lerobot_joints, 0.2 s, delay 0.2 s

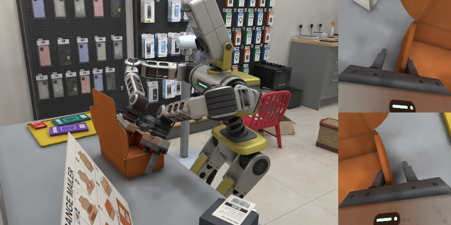R joints 96 26 -109 110 -124 73 -95, 489 -70 25, 54 -2 -84, 11 -99 10, 45. L joints 109 41 -122 126 -122 78 -76, 441 194 38, 50 22 -84, 24 -96 -11, 46. Torso joints 309. Base. Camera 734 1120 602, -36 -87 -34, -92 38 1
{"right_j1.pos": 96.5, "right_j2.pos": 25.7, "right_j3.pos": -109.5, "right_j4.pos": 109.7, "right_j5.pos": -124.2, "right_j6.pos": 72.8, "right_j7.pos": -94.7, "right_grip.pos": 41, "left_j1.pos": 109.1, "left_j2.pos": 40.7, "left_j3.pos": -122.4, "left_j4.pos": 125.8, "left_j5.pos": -122.0, "left_j6.pos": 77.6, "left_j7.pos": -76.3, "left_grip.pos": 42, "t1.pos": 309.2, "forward.pos": 0.0, "left.pos": 0.0, "turn_left.pos": 0.0}

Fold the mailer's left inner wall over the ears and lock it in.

{"right_j1.pos": 95.1, "right_j2.pos": 25.3, "right_j3.pos": -111.1, "right_j4.pos": 109.2, "right_j5.pos": -127.5, "right_j6.pos": 72.5, "right_j7.pos": -93.1, "right_grip.pos": 40, "left_j1.pos": 107.0, "left_j2.pos": 40.2, "left_j3.pos": -123.5, "left_j4.pos": 124.6, "left_j5.pos": -124.5, "left_j6.pos": 77.3, "left_j7.pos": -75.2, "left_grip.pos": 40, "t1.pos": 308.8, "forward.pos": -0.1, "left.pos": 0.1, "turn_left.pos": 0.0}
